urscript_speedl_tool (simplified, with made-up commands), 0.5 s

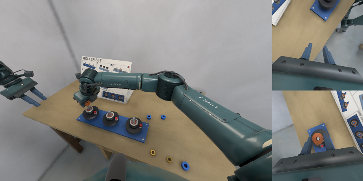R -275 361 357, -45 86 22, 47 2 88, 37. L -514 344 349, 34 94 2, 7 0 -100, 38. Base. Camera 490, 0 61 79, 100 0 0

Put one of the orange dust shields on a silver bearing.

right: speedl(in_tool([-0.005, -0.001, 0.005, 0.00, 0.00, 0.00]), a=5)
right: rq_move(255)
left: speedl(in_tool([0.000, 0.000, 0.000, 0.00, 0.00, 0.00]), a=5)
left: rq_move(168)
set_base([0.000, 0.000, 0.000])
